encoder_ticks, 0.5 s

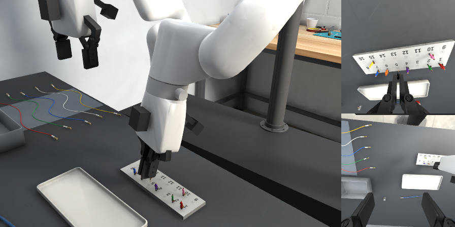R joints 93 -33 -59 116 -28 83 -138, 452 -207 246, 0 0 -100, 0 100 0, 89. L joints 52 9 -8 130 -11 28 -141, 438 -15 61, 25 -8 -97, 25 97 -2, 5. Camera 798 375 426, -66 -61 -43, -68 74 0
3109,1673,1372,3370,1728,2992,479,89,2636,2148,1957,3526,1922,2369,439,5

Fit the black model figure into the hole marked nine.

3109,1673,1372,3370,1728,2992,479,89,2597,2011,1934,3658,1889,2374,396,2
